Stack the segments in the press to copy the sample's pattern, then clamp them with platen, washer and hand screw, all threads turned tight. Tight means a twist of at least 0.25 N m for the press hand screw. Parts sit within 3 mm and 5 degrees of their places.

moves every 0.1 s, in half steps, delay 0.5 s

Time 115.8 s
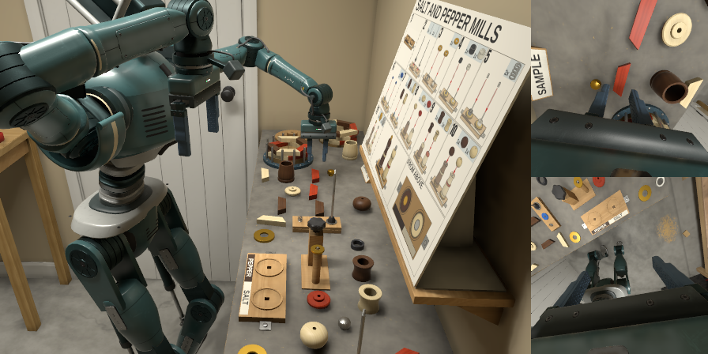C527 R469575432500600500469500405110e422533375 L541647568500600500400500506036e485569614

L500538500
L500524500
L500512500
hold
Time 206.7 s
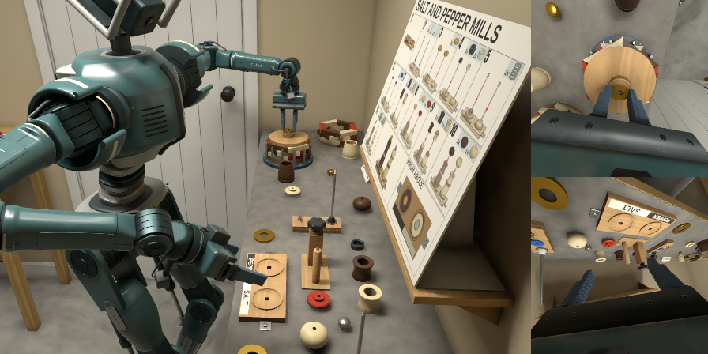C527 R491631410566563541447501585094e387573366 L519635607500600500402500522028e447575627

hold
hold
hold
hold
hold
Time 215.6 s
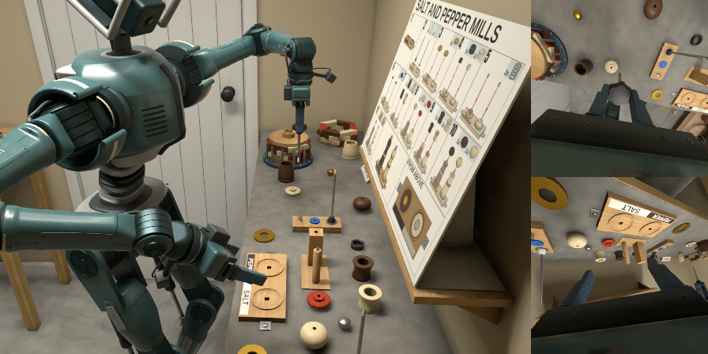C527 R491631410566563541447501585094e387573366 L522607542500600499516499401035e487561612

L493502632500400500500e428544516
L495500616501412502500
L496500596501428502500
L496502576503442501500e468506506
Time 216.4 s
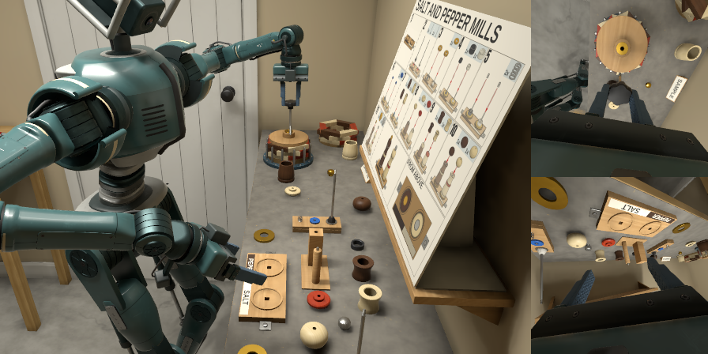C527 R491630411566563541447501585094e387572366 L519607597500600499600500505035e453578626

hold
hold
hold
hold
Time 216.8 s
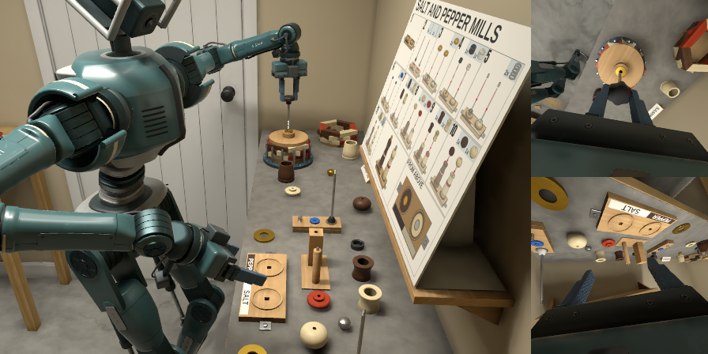C527 R491631410566563541447501585094e386573366 L518607606500600500596500529035e450578627

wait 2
L502504499
L504510498499500503500
L503514501
L501516502
L500514500
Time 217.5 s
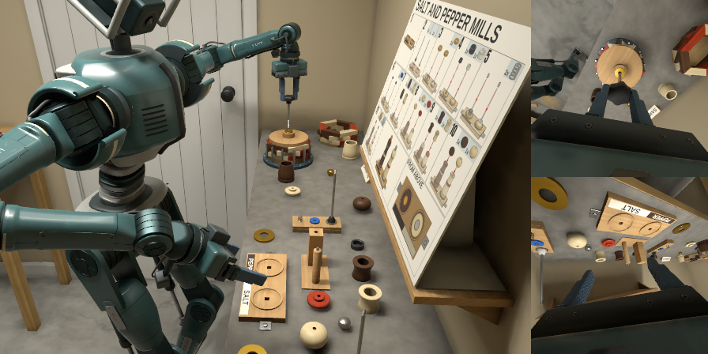C527 R491631410566563541447501585094e387572366 L519607607500600500595500531035e450577627

L500510500
L500506500
hold
hold
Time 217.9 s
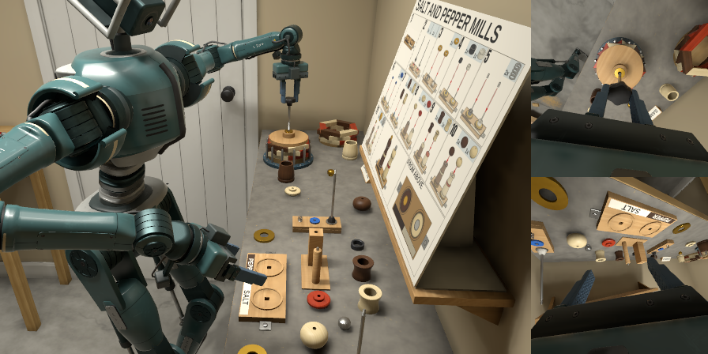C527 R491631410566563541447501585094e387572366 L519609607499600499595501531035e451577627

hold
L500510500
L500522500
L498538501
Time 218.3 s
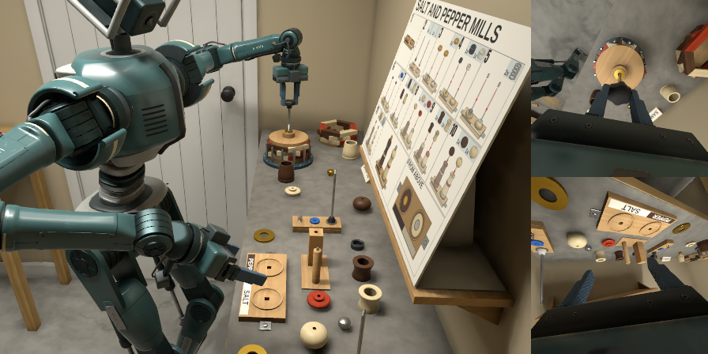C527 R491631410566563541447501585094e387572366 L519611607499600499595501531035e450577627

L498548501
L500552500
L500552500e496506500
L500544500
L500532500
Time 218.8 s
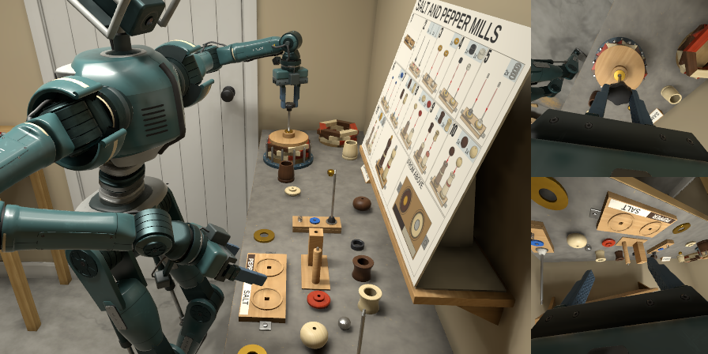C527 R491631410566563541447501585094e387572366 L519614607499600499595501531035e449577627

L500522500500502500500
L500516500
L500512500
L500508500
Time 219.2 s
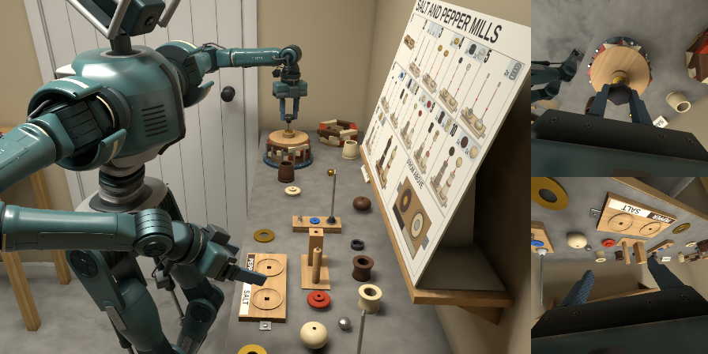C527 R491631410566563541447501585094e386573366 L519627607499600499595501531035e447578627

hold
hold
hold
L498502501500508500500
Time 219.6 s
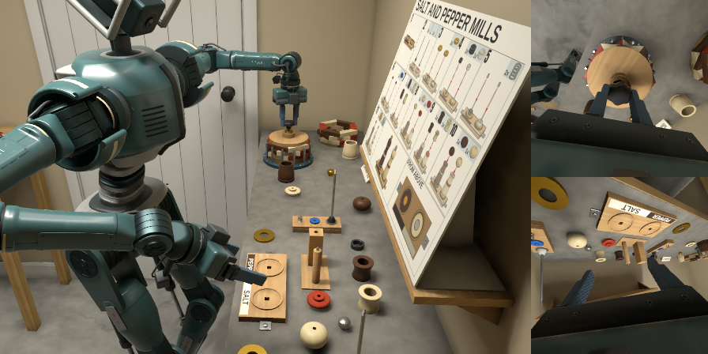C527 R491631410566563541447501585094e386573366 L519630607499600499595501530035e447578627

L498502501500522500500
L498502501500542500500
L498502501500562500500e502502499
L498502501500584500500
L498502501502602499500
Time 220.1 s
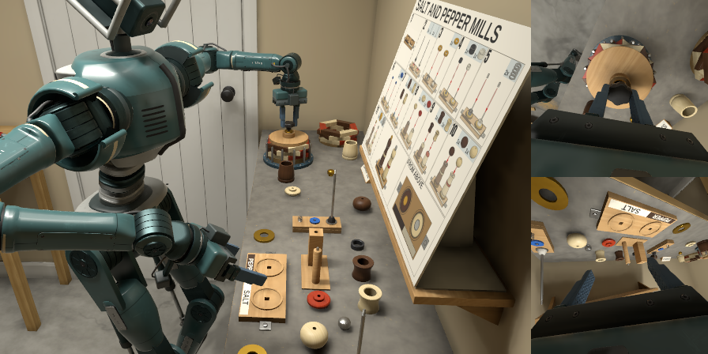C527 R491631410566563541447501585094e386573366 L519631607499600499595501530035e447578627

L498502501503612501500e500500500
L499502503503614501500
L499502503502614499500
L499502503502614499500e496502500
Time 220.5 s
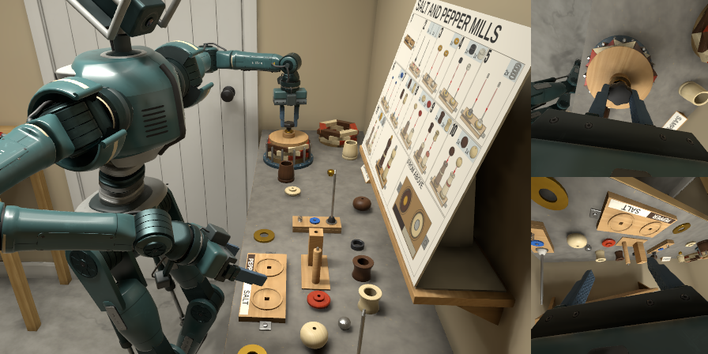C527 R491631410566563541447501585094e386573366 L519631607499600500600501495035e447577627

L499502503502614499500
L501502502502614499500
L501502502504614498500e494504501
L501502502504614498500
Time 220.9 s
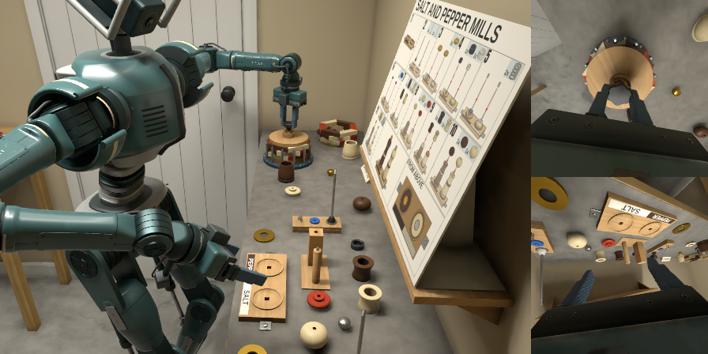C527 R491631410566563541447501585094e386573366 L519631607499600500573501431035e447577627

L501502502504614498500
L501502502502614499500e494500501
L501502502504616498500
L501502502503614497500
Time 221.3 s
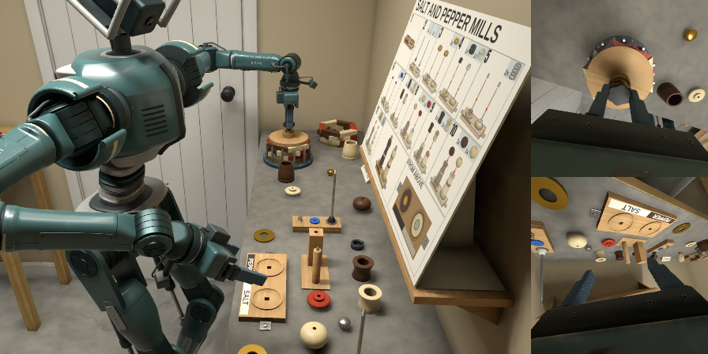C527 R491631410566563541447501585094e387573366 L519631607500600501498501400035e447577627

L501502502501614497500e494500501
L500502500501614497500
L500502500501614497500
L500502500501612497500e496504500
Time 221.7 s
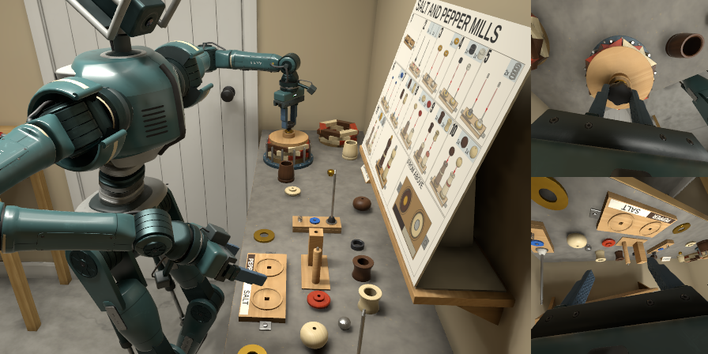C527 R491630410566563541447501585094e387573366 L519631607501600500418501443035e446577627

L500502500501612497500
L500502500501608497500
L500502500501594497500
L500502500501576497500e496506500
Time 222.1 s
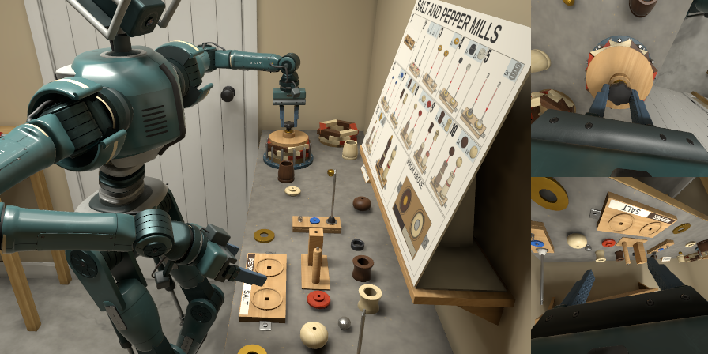C527 R491631410566563541447501585094e387573366 L519631607501600499403501523035e446576627

L500502500499552498500
L500502500499532498500
L500502500499516498500
hold
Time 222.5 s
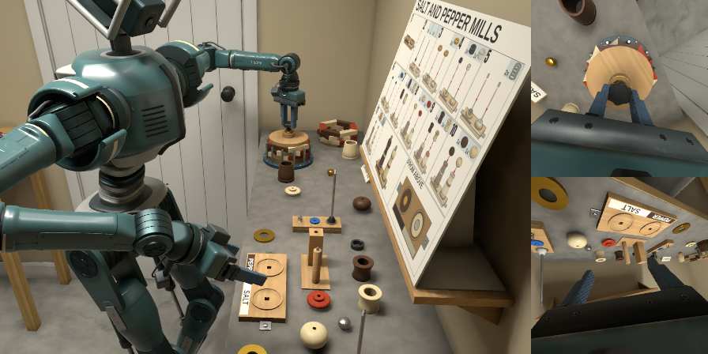C527 R491631410566563541447501585094e387573366 L519631607500600499448501586035e446576627

hold
L500502500499500498513
hold
hold
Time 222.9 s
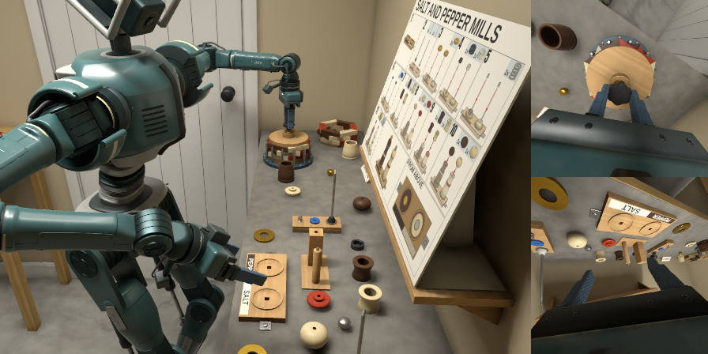C527 R491631410566563541447501585094e387573366 L519631607500600498481502598035e447576627

hold
hold
hold
L500500500500490500500
